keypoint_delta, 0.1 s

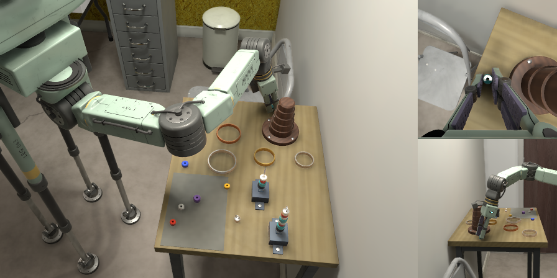R 214 851 868, 32 94 9, 28 0 -96, 18. Base. Camera 875, 1 77 64, 100 -1 0

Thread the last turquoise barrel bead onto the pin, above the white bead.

R493489496502500495499500504 B500500500
